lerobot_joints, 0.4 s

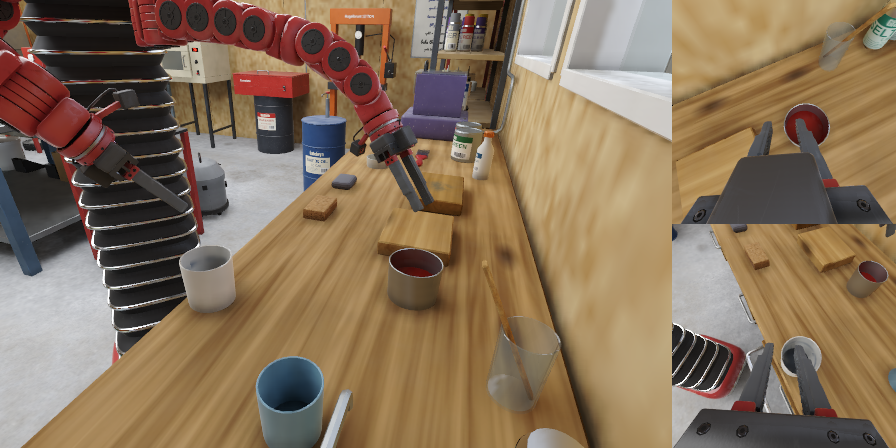R joints 45 25 -34 3 25 -30 99, 595 90 191, -16 62 -77, 97 25 0, 28. L joints -18 31 32 -4 16 -14 -32, 742 501 176, 56 26 -79, 41 -91 0, 32. Torso joints 825. Camera 1225 73 442, -79 41 -45, 45 89 2
{"right_j1.pos": 44.9, "right_j2.pos": 24.7, "right_j3.pos": -34.3, "right_j4.pos": 2.7, "right_j5.pos": 24.8, "right_j6.pos": -29.6, "right_j7.pos": 98.8, "right_grip.pos": 35, "left_j1.pos": -17.8, "left_j2.pos": 31.2, "left_j3.pos": 32.1, "left_j4.pos": -4.1, "left_j5.pos": 16.4, "left_j6.pos": -13.6, "left_j7.pos": -32.1, "left_grip.pos": 40, "t1.pos": 825.1}

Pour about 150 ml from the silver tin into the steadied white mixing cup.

{"right_j1.pos": 44.4, "right_j2.pos": 25.0, "right_j3.pos": -34.0, "right_j4.pos": 2.6, "right_j5.pos": 25.7, "right_j6.pos": -29.5, "right_j7.pos": 98.7, "right_grip.pos": 35, "left_j1.pos": -17.8, "left_j2.pos": 31.5, "left_j3.pos": 32.1, "left_j4.pos": -4.2, "left_j5.pos": 15.6, "left_j6.pos": -13.6, "left_j7.pos": -32.1, "left_grip.pos": 40, "t1.pos": 813.9}
